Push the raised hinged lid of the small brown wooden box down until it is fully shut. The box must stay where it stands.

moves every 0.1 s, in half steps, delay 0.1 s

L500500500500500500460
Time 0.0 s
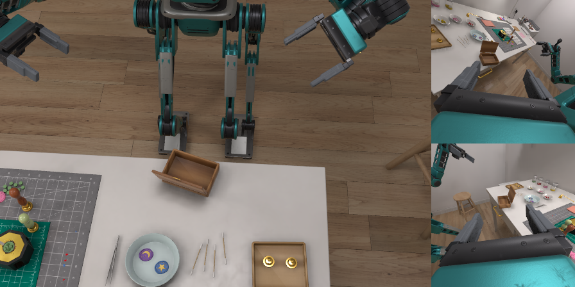C561 R405722423585523453456482412094e373746511 L539710414416534458447462576094e587746487

L492502494502498496460
L480506481503496489460
L464512466505494479500
L451516455507490472460
L443520449507488469460
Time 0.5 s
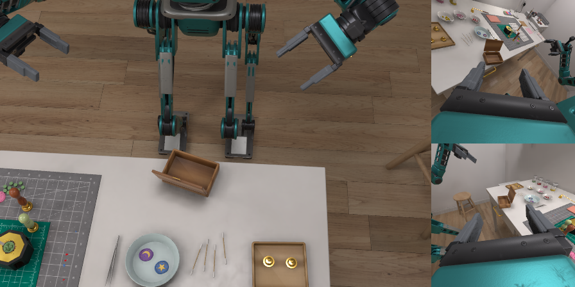C561 R405722423585523452456482412094e373746511 L533712409422545456440466573071e590743482

L436522444507488469460e494458416
L432524440507488469460e471466402
L428524435509488468460e452470396
L427526434509488471461
L424528434507490472500
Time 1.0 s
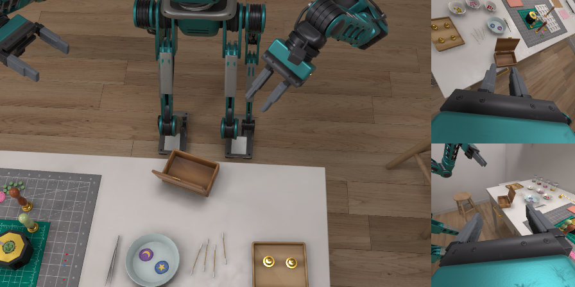C561 R405722423585523452456482412094e373746511 L515719393444569454425481563026e586732459

L424528437505492476500
L424528437505492479500
L424530437504492480500
L424532437504494483500
L423534435504496486500
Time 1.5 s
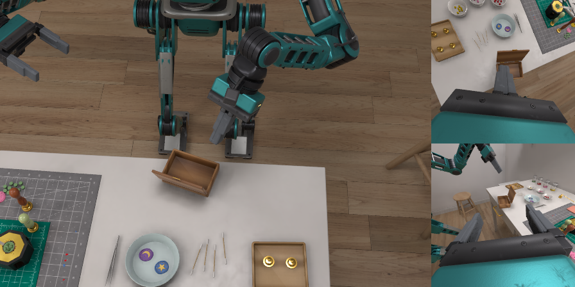C561 R405722423585523452456482412094e373746511 L495727375464581454418495557000e565725438

L422536438502496490500
L426538442502496493500
L435538449500498494500
L448532461
L465524473
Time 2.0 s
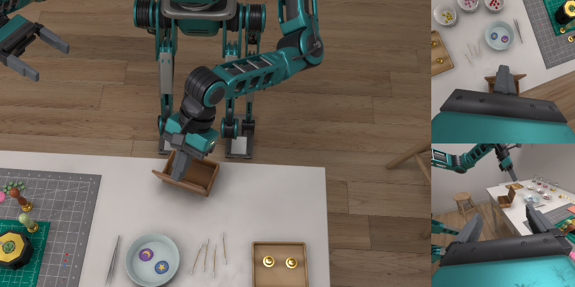C561 R405722423585523452456482412094e373746511 L476737359472585455416501554000e543719430

L481514485
hold
L497500500
hold
hold
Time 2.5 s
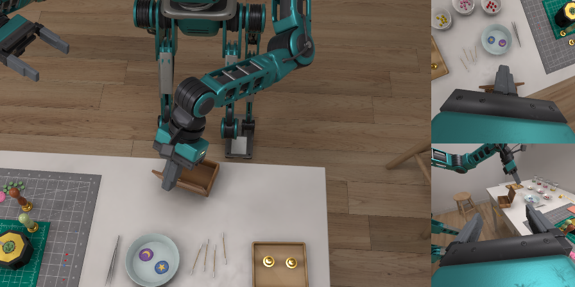C561 R405722423585523452456482412094e373746511 L472739356472585455416501554000e537718429

L499510499
L497526494
L497540494e491520508
L499546499
L502538509
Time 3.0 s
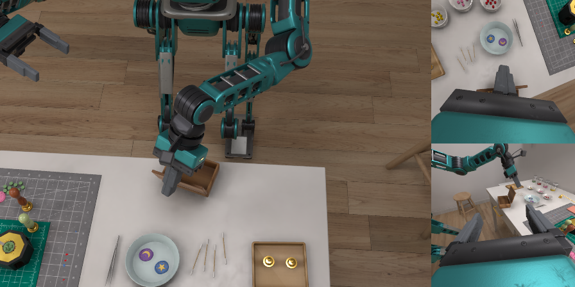C561 R405722423585523452456482412094e373746511 L471746356472585455416501554000e536720430

L509520519
L513506529
L512496535
L515496540499500501500
L517498546
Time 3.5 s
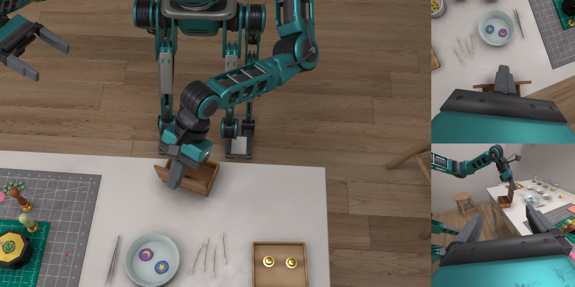C561 R405722423585523453456482412094e373746511 L474749362471584454416501554000e541726433

L519504551499500501500
L517514552499500501500
L519524551497500503500
L517530546497500503500
L512536537
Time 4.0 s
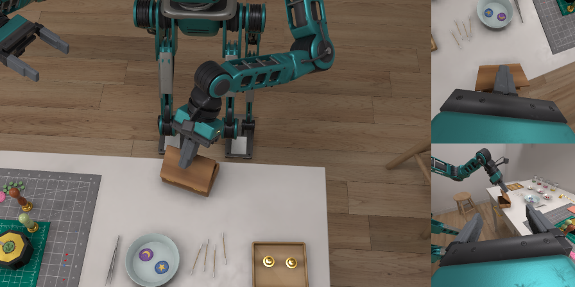C561 R405722423585523453456482412094e373746511 L479753376470582452416500554000e552733439

L510542529499500501500
L507540520497500503500
L505532512
L501524504
L500520503
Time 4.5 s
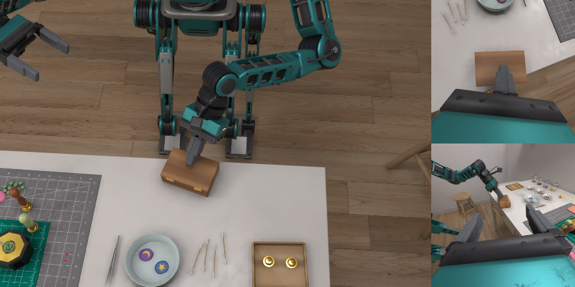C561 R405722423585523453456482412094e373746511 L481762382469581451416500554000e558740446

L500512500
L500508500500500500500
hold
hold
L501492501
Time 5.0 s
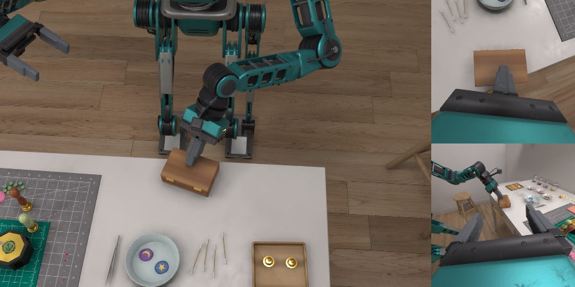C561 R405722423585523452456482412094e373746511 L481763382468580450416500554000e559741447

L503474503501500499540
L505446509500500500540
L510430518500500500540e505484488
L517424528500500500540e506484489
L522422534500500500540
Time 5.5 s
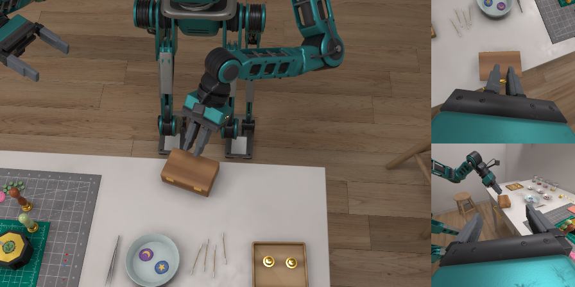C561 R405722423585523453456482412094e373746511 L483751386468581450416500554022e559738445

L525430537500500500540
L524442535500500500540
L517460528501500499540
L512476519501500499540
L505488509
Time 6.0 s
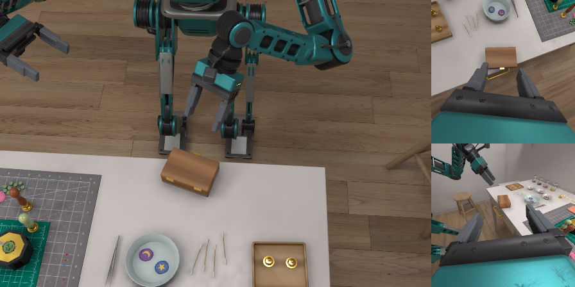C561 R405722423585523453456482412094e373746511 L489735395469581450416501554067e563733443

hold
hold
hold
hold
hold
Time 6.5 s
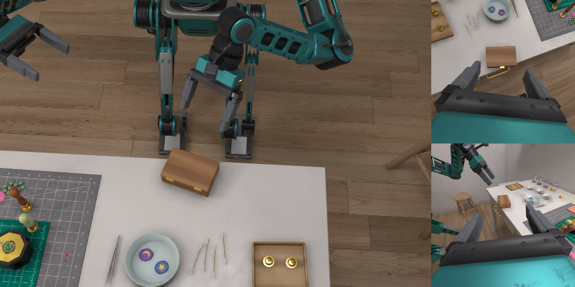C561 R405722423585523453456482412094e373746511 L490735395469581450416501554093e564732443

hold
hold
hold
hold
hold
